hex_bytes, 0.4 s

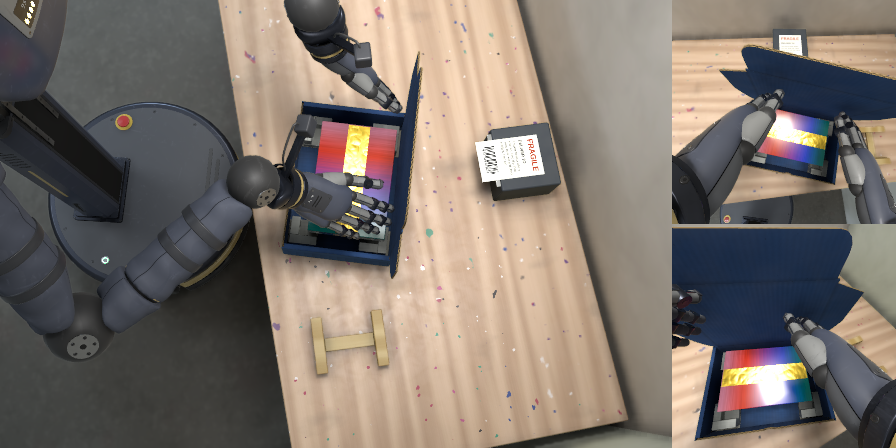R 10 1090 316, 11 85 51, 84 19 -51, 30, tips 56 104 74, 27 143 97, 4 153 102, -18 145 98, -40 123 85. L 21 1025 387, -22 75 -63, -78 -52 -34, 29, tips 55 -104 74, 27 -143 97, 4 -153 102, -18 -145 97, -40 -123 85. Base. Camera 1266, 1 98 21, 100 -1 0

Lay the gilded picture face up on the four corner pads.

7E886D80B903946B1FB0C80080080080080080080080080080080080080080080078E6C08DF75E9D7539B1E800800800800800800800800800800800800800800800800800800
